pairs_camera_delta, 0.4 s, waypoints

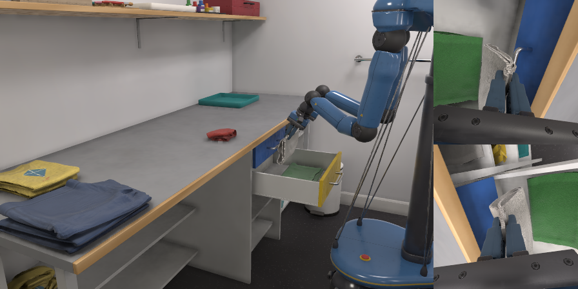R 450 -98 2047, -43 77 47, 78 58 -24, 9. L 354 -43 1870, -43 77 47, -78 -58 23, 10. Base. Camera 1273, -2 -96 -29

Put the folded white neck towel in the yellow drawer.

R: position x=+0 y=+12 z=+8 rotation rx=-0.2 ry=+0.2 rz=-0.7 grip=-4 | L: position x=+0 y=+13 z=+8 rotation rx=-0.5 ry=+0.2 rz=-0.6 grip=-4 | base forward=+0 left=+0 turn_left=+0.0
